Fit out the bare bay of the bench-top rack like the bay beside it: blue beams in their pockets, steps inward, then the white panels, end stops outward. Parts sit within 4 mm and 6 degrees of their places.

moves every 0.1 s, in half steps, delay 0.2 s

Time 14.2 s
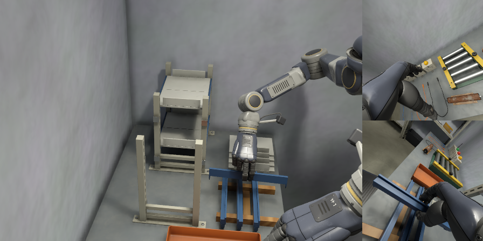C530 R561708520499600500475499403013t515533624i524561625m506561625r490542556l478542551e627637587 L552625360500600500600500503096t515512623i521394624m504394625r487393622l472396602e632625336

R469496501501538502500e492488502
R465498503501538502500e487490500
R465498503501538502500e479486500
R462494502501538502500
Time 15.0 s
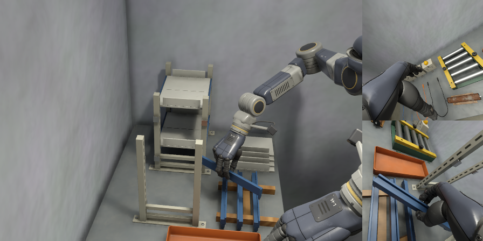C530 R544707521499600502426501433013t515533624i524561625m506561625r490542556l478541551e620632587 L552625360500600500600500503096t515512623i521394624m504394625r487393622l472396602e632625336

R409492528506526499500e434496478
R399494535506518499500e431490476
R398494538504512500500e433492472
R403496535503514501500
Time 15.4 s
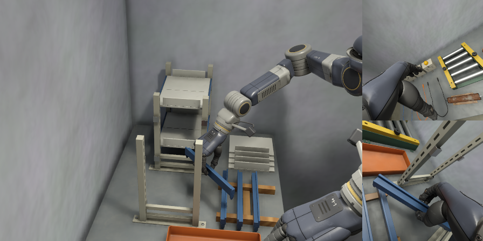C530 R525706526501600506414504449013t515533624i524561625m506561625r490542556l478541551e607632582 L552625360500600500600500503096t515512623i521394624m504394625r487393622l472396602e632624336

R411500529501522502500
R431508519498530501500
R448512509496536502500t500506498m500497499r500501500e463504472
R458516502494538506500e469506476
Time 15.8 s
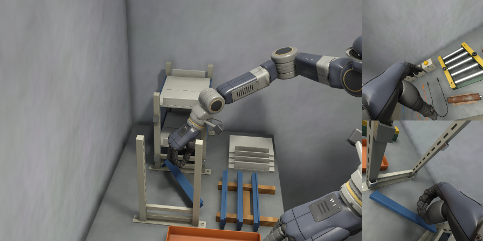C530 R505706533502600506407504463000t516545620i523555623m506554622r490542556l478541551e595634575 L552625360500600500600500503096t515512623i521394624m504394625r487393622l472396602e632625336

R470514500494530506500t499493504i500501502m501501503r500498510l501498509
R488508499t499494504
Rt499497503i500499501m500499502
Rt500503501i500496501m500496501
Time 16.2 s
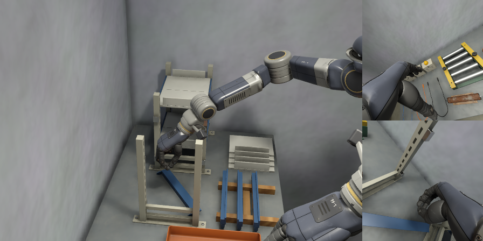C530 R498709533501600502402501482000t515541624i523556625m506555625r490540564l479539558e591635572 L552625360500600500600500503096t515512623i521394624m504394625r487393622l472396602e632625336

R507502501503496501500t500493500i500506500m500507500
R521516500508486502500t500483500i500515500m500515500
R533532503515476503500t500478500i500518500m500522500
R538540503519470506500t500483500i500516500m500516500
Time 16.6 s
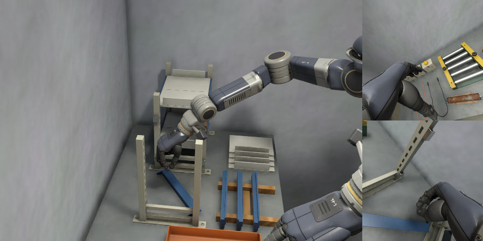C530 R500711533500600505402501478011t515534625i523560626m506560625r490540566l479539560e592635572 L552625360500600500600500503096t515512623i521394624m504394625r487393622l472396602e632625336

R538546503517470507500
R530550502514476506500e510516502
R521542500510484506500e503514496
R511524499504492503500e500510496
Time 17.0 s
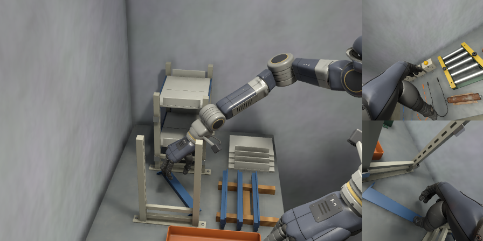C530 R507721534493598517409501459043t515518625i523576626m507576625r490540566l479539560e595639574 L552625360500600500600500503096t515512623i521394624m504394625r487393622l472396602e632625336

hold
R503500501500500500500
hold
R503498501
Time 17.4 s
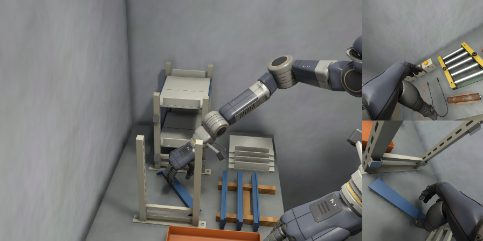C530 R508724534492598519411501455044t515517625i523576626m507576625r490540566l479539560e596640574 L552625360500600500600500503096t515512623i521394624m504394625r487393622l472396602e632625336

hold
hold
R500498500
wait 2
R503512501
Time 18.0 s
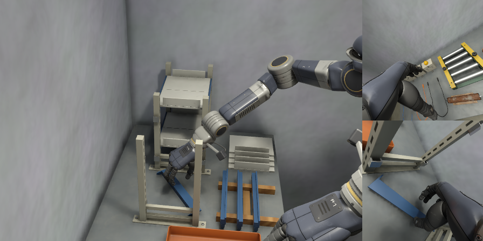C530 R508724533492598519411501455044t515517625i523576626m507576625r490540566l479539560e595640574 L552625360500600500600500503096t515512623i521394624m504394625r487393622l472396602e632625336

R503526501501500502500
R503532501
R503532501
R503532501
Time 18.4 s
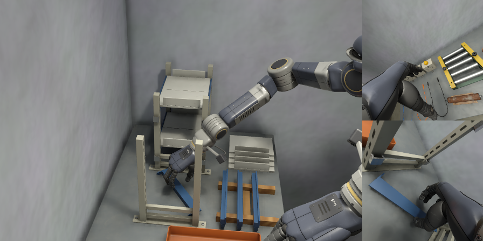C530 R508728534491598519411500455044t515517625i523576626m507576625r490540566l479539560e596643572 L552625360500600500600500503096t515512623i521394624m504394625r487393622l472396602e632625336

R503528501t500506500i500495500m500496500
R503518501t500507500m500495500
R503508501t500507500i500495500m500495500
Rt500506500i500494500m500495500
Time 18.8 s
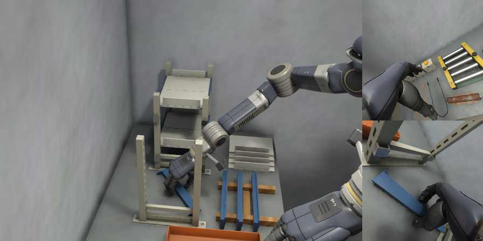C530 R508734534491598519411501455036t515522625i523573626m506573625r490540566l479539560e595647570 L552625360500600500600500503096t515512623i521394624m504394625r487393622l472396602e632625336

R503500501t500505500i500494500m500495500
Rt500500499i500494500m500495500
Rt500502499i500498499m500499499
Rt501510498i500497499m500498499r500500499l500500499
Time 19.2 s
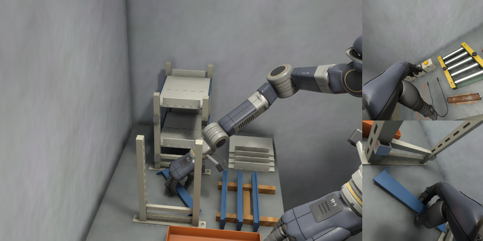C530 R508735534491598519411500455028t515524625i524567626m507567626r490540566l479539560e595647570 L552625360500600500600500503096t515512623i521394624m504394625r487393622l472396602e632625336

Rt501517496i499495498m500496498r500500497l500500497
Rt502520495i499492498m499493498
Ri499491498r500500497l501500497
R502494499t502517495r500500497
R502472499500498500500m500492497l501501498
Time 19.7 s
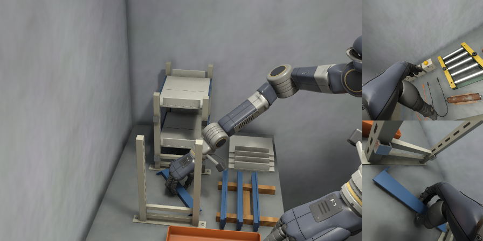C530 R508735534491598519411500455025t515528624i523568625m506568625r490540563l479540557e595647570 L552625360500600500600500503096t515512623i521394624m504394625r487393622l472396602e632625336

R501446502500496500500t501517495r500500497l500500498e498462517
R501428502501494502500e498450522
R501420502501494502500i499490497r500501497l500500498e501448522
R501416502499492503500e502444521
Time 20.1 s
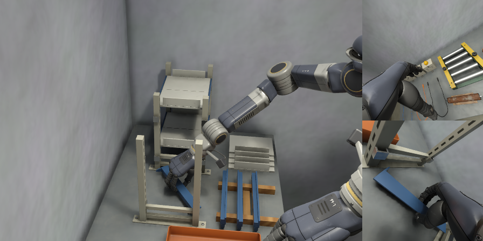C530 R508727534490598519411501454025t515528624i524568626m506568625r490540560l479540554e596640573 L552625360500600500600500503096t515512623i521394624m504394625r487393622l472396602e632625336

R505418502498492501500
R519424501500488500500r499501498l500501499
R534434500499484498500
R554448496498476496500
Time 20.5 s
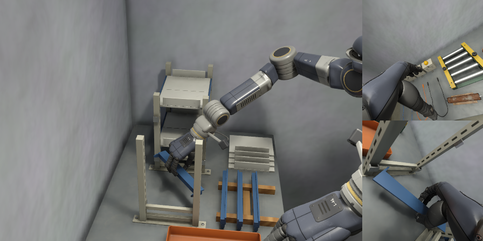C530 R508710534488598518414499448025t515528624i524567625m506568625r490541558l479540553e598629579 L552625360500600500600500503096t515512623i521394624m504394625r487393622l472396602e632625336

R575464492497468495500r500502499l500501499
R583476490499464494500e549484524
R587486488501464493500e543490518
R584492487503464489500e542498516
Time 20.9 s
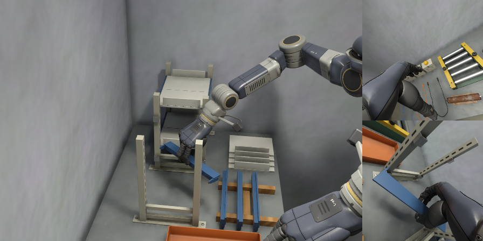C530 R521700533487598515427501432025t515528624i524567625m506568625r490543556l478542551e609623584 L552625360500600500600500503096t515512623i521394624m504394625r487393622l472396602e632625336

R581494486503464489500e539500513
R578490486504464491500e532496510
R576488489504464491500e526492507
R568486491505464493500
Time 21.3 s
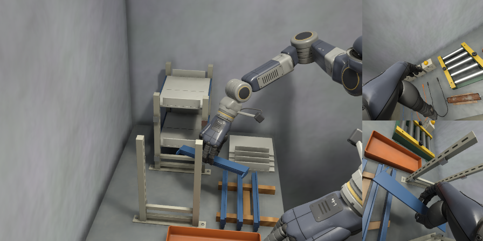C530 R539698530490598514448507415025t515528624i524567625m506568625r490543556l478542551e618622588 L552625360500600500600500503096t515512623i521394624m504394625r487393622l472396602e632625336

R559484491505464493500
R550484492505464493500
R540484495505462493500
R532484497504462495500e493490499
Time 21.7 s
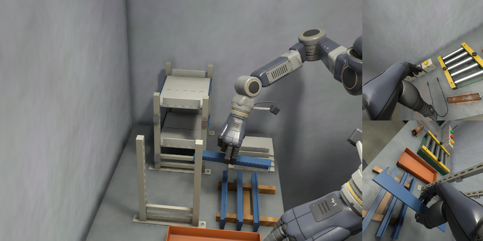C530 R553695528491598516473513404025t515528624i524567625m506568625r490543556l478542551e622620589 L552625360500600500600500503096t515512623i521394624m504394625r487393622l472396602e632625336

R527484495504464495500e485490497
R520484496504464495500e479492495
R514484497504464495500e478492496
R511486499503464496500e474492493
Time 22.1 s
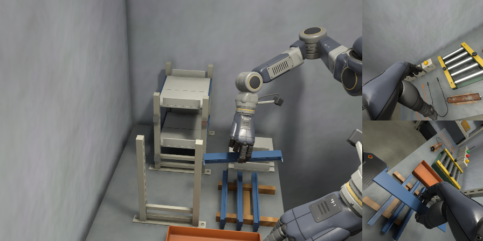C530 R559692526490598516502517401025t515528624i524567625m506568625r490543556l478542551e620618588 L552625360500600500600500503096t515512623i521394624m504394625r487393622l472396602e632624336

R509486500504464498500
R509486500505464497500
R510486497505464497500
R508486498505462497500
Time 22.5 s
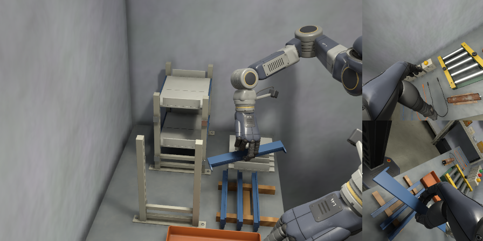C530 R561689526487598516529519406025t515528624i524567625m506568625r490543556l478542551e615617587 L552625360500600500600500503096t515512623i521394624m504394625r487393622l472396602e632625336

R509486500504462498500e472486490
R509486500504464500500t503517495
R509486500506464499500
R508484498507464501500
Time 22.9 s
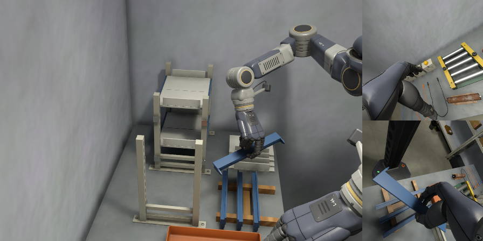C530 R562686526484598515554521419025t515528624i524567625m506568625r490543556l478542551e609614585 L552625360500600500600500503096t515512623i521394624m504394625r487393622l472396602e632624336

R506484499508464502500
R506484499510466506500e481476490
R504482500510466510500
R502480499512468514500
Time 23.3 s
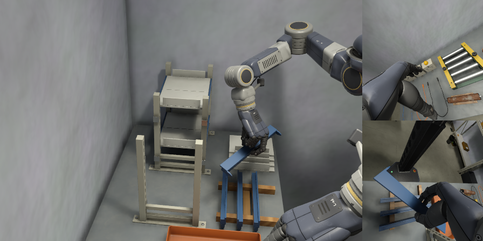C530 R563683526479596516574526438025t516528624i524568625m506568625r490543556l478542551e604611583 L552625360500600500600500503096t515512623i521394624m504394625r487393622l472396602e632625336

R498480501514472518500
R496482500514476522500t501517495
R494480501511478526500
R491480500511480528500
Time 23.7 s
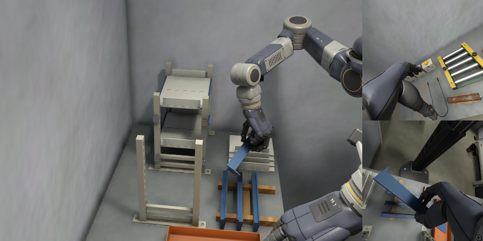C530 R562679526464591518582541459025t516528624i524568625m506568625r490543556l478542551e603606581 L552625360500600500600500503096t515512623i521394624m504394625r487393622l472396602e632625336

R490482503511482530500e509504504
R490482503511484533500
R490482503509486534500
R488482502509484534500
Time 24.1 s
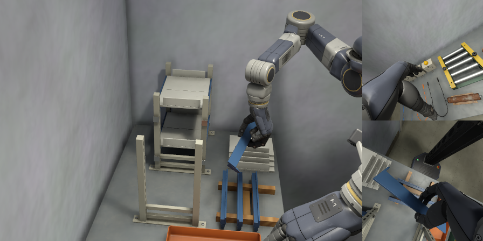C530 R558675526442579519576561476025t516528624i524568625m506568625r490543556l478542551e606605583 L552625360500600500600500503096t515512623i521394624m504394625r487393622l472396602e632624336

R488482502508484532500
R488484504506484533500
R488484504506486533500
R487486505504486534500
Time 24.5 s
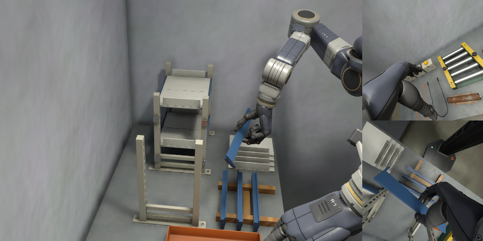C530 R554671526422561516560579488025t516528624i524568625m506568625r490543556l478542551e611603584 L552625360500600500600500503096t515512623i521394624m504394625r487393622l472396602e632625336

R482490505505488536500
R478492505504490537500
R473496505501492536500
R467500506502494538500
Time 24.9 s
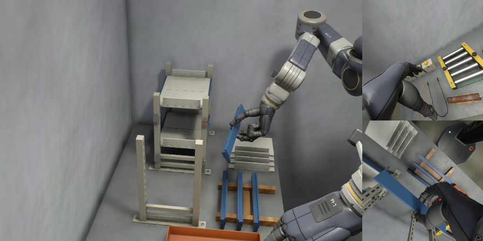C530 R550667526408538509538592497025t516528624i524568625m506568625r490543556l478542551e617606587 L552625360500600500600500503096t515512623i521394624m504394625r487393622l472396602e632625336

R463502506502496538500
R463506506501496536500
R465506507502498533500
R481502503502500521500t500516495i498490497
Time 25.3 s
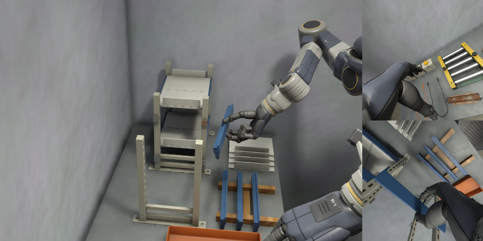C530 R542667527401512505512599499025t516528624i524568625m506568625r490543556l478542551e621618588 L552625360500600500600500503096t515512623i521394624m504394625r487393622l472396602e632625336

R496500500
hold
hold
R512500501500500487500
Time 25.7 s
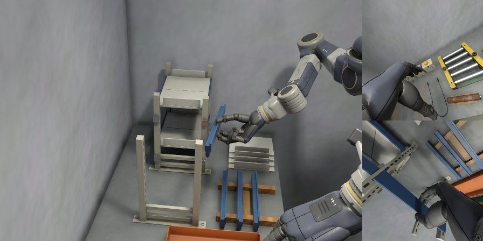C530 R538667528400499505499600500025t515528624i523567625m506568625r490543556l478542551e621624588 L552625360500600500600500503096t515512623i521394624m504394625r487393622l472396602e632625336

R521504500498500471500
R526506498497498465500
R528508497497500465500
R526508498499500464500
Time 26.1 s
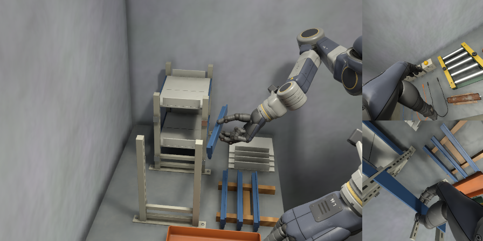C530 R541669528401513505513599499025t515528624i523567625m506568625r490543556l478542551e619615588 L552625360500600500600500503096t515512623i521394624m504394625r487393622l472396602e632625336

R526508498498500462500
R526506498498500462500
R526508498499500464500
R526508498499500464500e484492495
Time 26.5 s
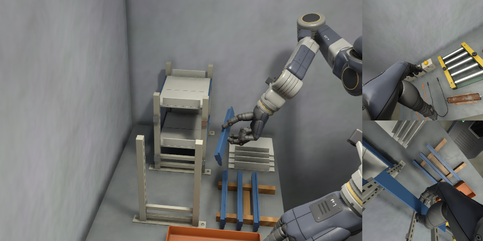C530 R546672527408540504539592497025t514528624i523567625m506568625r490543556l478542551e615603586 L552625360500600500600500503096t515512623i521394624m504394625r487393622l472396602e632625336

R526508498496500463500e486516499
R526510498496500463500e479516495
R524510499499500464500
R523510497499500464500
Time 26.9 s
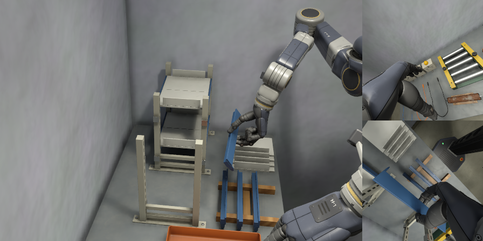C530 R552675526422563503563578496025t514528624i523567625m506568625r490543556l478542551e612604585 L552625360500600500600500503096t515512623i521394624m504394625r487393622l472396602e632624336

R523510497498500462500
R526510498498502462500
R524508499498502467500
R520500499499500480500
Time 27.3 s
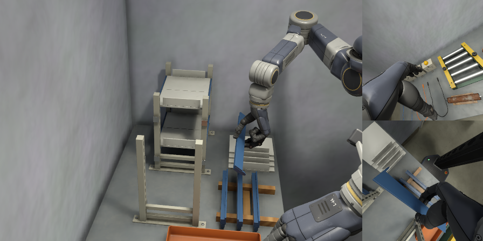C530 R557678525443582502582557496025t514528624i523567625m506568625r490543556l478542551e605605582 L552625360500600500600500503096t515512623i521394624m504394625r487393622l472396602e632625336

R512492501500500496500t502517496
R502484504501500515500e515482503
R495482503503500530500e527478508
R490480503504500537500e534482514
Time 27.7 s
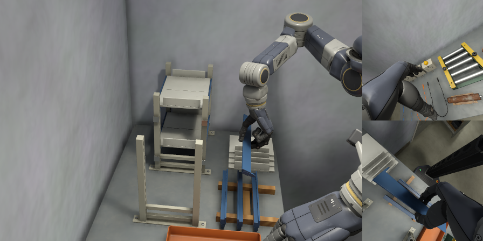C530 R561678525452588502588548495025t514527624i523567625m506568625r490543556l478542551e605604582 L552625360500600500600500503096t515512623i521394624m504394625r487393622l472396602e632625336

R488480504502500538500
R487480505502500538500
R487482505502500538500
R486482503501500536500
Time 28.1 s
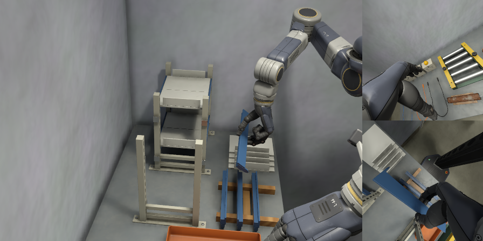C530 R557673526430572504572570496025t515528625i523567625m506568625r490543556l478542551e612601585 L552625360500600500600500503096t515512623i521394624m504394625r487393622l472396602e632625336

R486484503501500536500
R484486504502500538500e523506508
R481488503502500538500
R478492505501500536500
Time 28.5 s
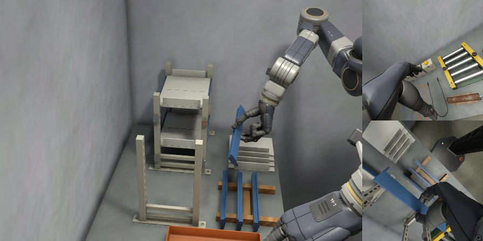C530 R552669527413550505550587497025t515528625i523567625m506568625r490543556l478542551e618603586 L552625360500600500600500503096t515512623i521394624m504394625r487393622l472396602e632625336

R473496505501500536500
R469500505502500538500
R464502505502500538500
R463504506501500536500
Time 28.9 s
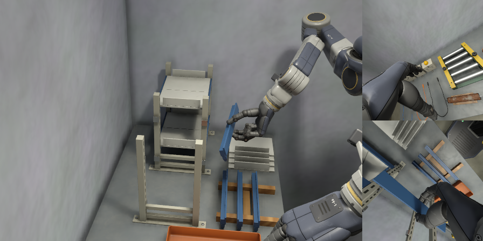C530 R546667527403525505525597498025t515528625i523567625m506568625r490543556l478542551e621611588 L552625360500600500600500503096t515512623i521394624m504394625r487393622l472396602e632625336

R464506505501498531500
R481502503501498520500
R496498502
hold
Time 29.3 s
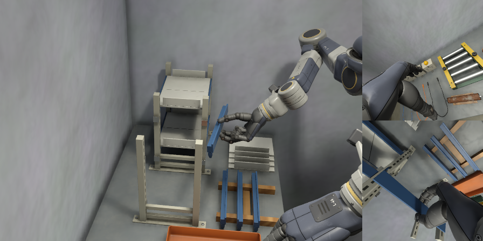C530 R538668528400501505501600498025t515528625i523567625m506568625r490543556l478542551e623624589 L552625360500600500600500503096t515512623i521394624m504394625r487393622l472396602e632625336

hold
hold
R493500499499500503500
R484502499
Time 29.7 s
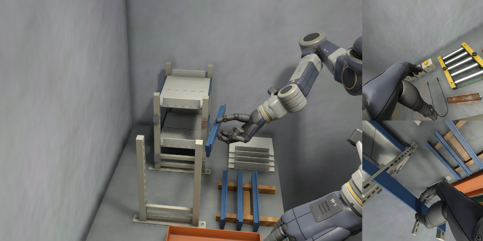C530 R538667528400500505499600499025t515528625i523567625m506568625r490543556l478542551e623624589 L552625360500600500600500503096t515512623i521394624m504394625r487393622l472396602e632625336

R476502501499498503500
R471500504
R474500502500494500500
R478500498500490500500
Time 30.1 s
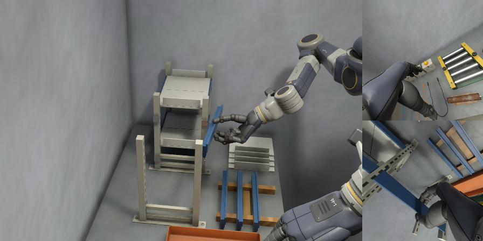C530 R534668528400498504498600498025t515528625i523567625m506568625r490543556l478542551e620625588 L552625360500600500600500503096t515512623i521394624m504394625r487393622l472396602e632625336

R485498501500488500500
R488500504500488500500
R491500505500488500500
R494500506500488500500
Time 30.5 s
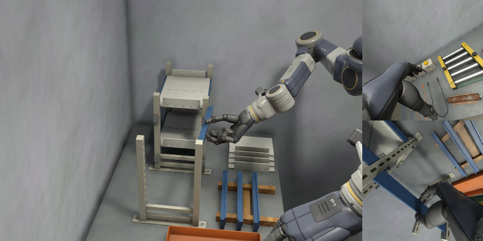C530 R529668528400498497498600498025t515528625i523567625m506568625r490543556l478542551e621621588 L552625360500600500600500503096t515512623i521394624m504394625r487393622l472396602e632625336

hold
hold
hold
hold
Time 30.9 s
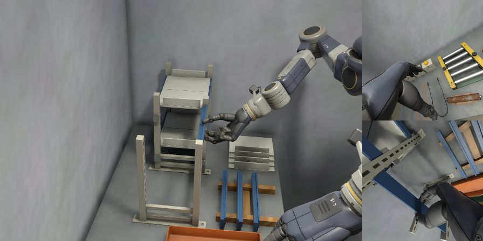C530 R527668529400498490498600498025t515528625i523567625m506568625r490543556l478542551e622618589 L552625360500600500600500503096t515512623i521394624m504394625r487393622l472396602e632625336

hold
R503502501
R503506501502500499500
R501508502
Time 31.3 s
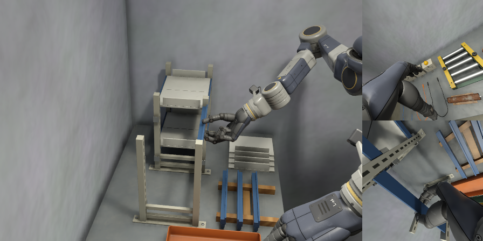C530 R527668529400498490498600498025t515528625i523567625m506568625r490543556l478542551e622619589 L552625360500600500600500503096t515512623i521394624m504394625r487393622l472396602e632625336

R501510502
R503510501
R503510501
R503510501
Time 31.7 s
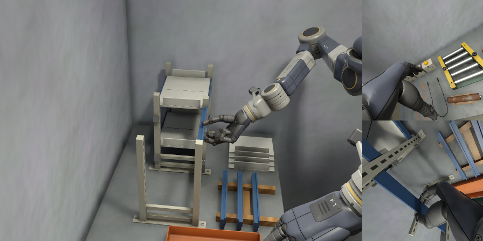C530 R527671529400499490499600499025t515528625i523567625m506568625r490543556l478542551e622620589 L552625360500600500600500503096t515512623i521394624m504394625r487393622l472396602e632625336

R503510501
R503510501
R503510501
R503508501
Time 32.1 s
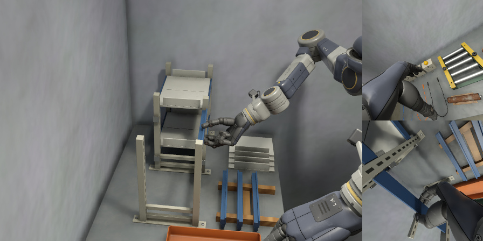C530 R527673529400499491499600499025t515528625i523567625m506568625r490543556l478542551e622623588 L552625360500600500600500503096t515512623i521394624m504394625r487393622l472396602e632625336

R503510501
R503508501
R503506501
hold
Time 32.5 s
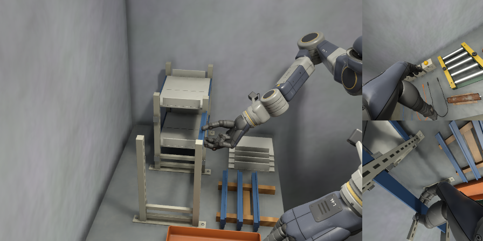C530 R527676529400499491499600499025t515528625i523567625m506568625r490543556l478542551e622625588 L552625360500600500600500503096t515512623i521394624m504394625r487393622l472396602e632625336

Rt503517495i499491498
hold
hold
Rt502512497i500494499m500495499
Rt500503500i500499500m500499500
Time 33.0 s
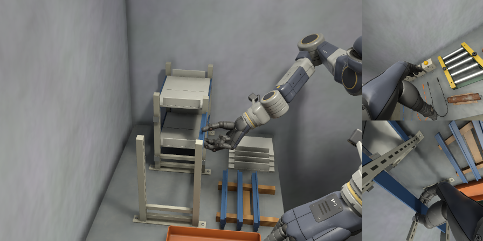C530 R527676529400499490499600499026t515527625i523567625m506568625r490543556l478542551e622625588 L552625360500600500600500503096t515512623i521394624m504394625r487393622l472396602e632625336

Rt500499500i500501500m500501500
Rt500498500i499502500m500502500
Rt500497500i500504500m500504500
Rt500494500i500506500m500506500r500499501l500500501
Rt500492500i500506500m500506500r500498504l500498504
Rt500494499i500504500l500499503
Rt500497499r500499506l501498505
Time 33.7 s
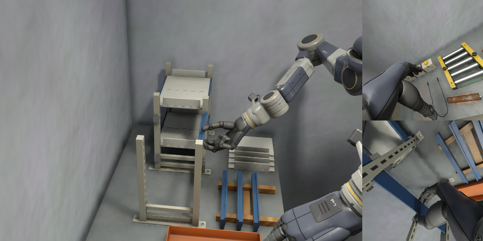C530 R527676529400499490499600499037t515521625i523573626m506573625r490543556l478542552e622625588 L552625360500600500600500503096t515512623i521394624m504394625r487393622l472396602e632625336

Ri501501500l500500503
Rr500500504l500500503
Rr500500502l500500502
Rr500500502
